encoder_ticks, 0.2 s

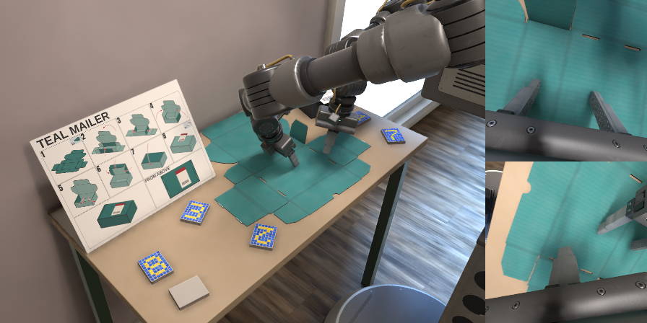R joints 55 9 -95 90 -65 -35 41, 395 1 74, 6 19 -98, 86 49 15, 0. L joints 58 12 -102 56 -41 8 33, 509 50 18, -7 -47 -88, -99 15 0, 80. Torso joints 925. Camera -101 973 875, 50 -60 -62, -76 -65 0
2677,2152,970,3077,1307,1650,2519,0,2703,2188,890,2686,1579,2139,2420,80,925

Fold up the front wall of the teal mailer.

2647,2081,965,3065,1216,1600,2812,0,2696,2178,884,2662,1583,2146,2414,80,924
